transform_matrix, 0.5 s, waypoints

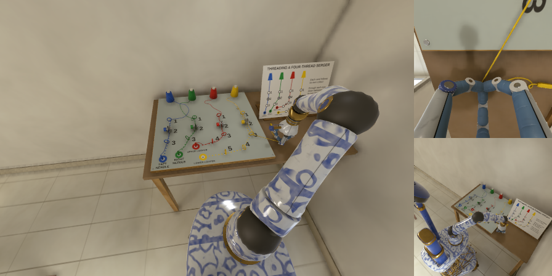R 461 -308 782, 0 0 -100, 87 -49 0, 0, tips 0 -5 134, 6 4 135, -7 4 133. Base. Head -6 51. Camera 15 142 1427, 62 -7 -78, -11 -99 0
matrix: 0.485 0.874 0.003 0.461 0.874 -0.485 0.002 -0.308 0.003 0.002 -1.000 0.782; gripper: 0.000; thumb: 0.000 -0.005 0.134; index: 0.006 0.004 0.135; middle: -0.007 0.004 0.133
base: 0.000 0.000 0.000
head: -0.113 0.897

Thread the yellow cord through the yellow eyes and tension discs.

matrix: 0.485 0.875 0.002 0.449 0.875 -0.485 0.003 -0.303 0.004 0.000 -1.000 0.781; thumb: 0.000 0.000 0.130; index: -0.002 -0.001 0.129; middle: -0.003 0.001 0.129
head: -0.111 0.897
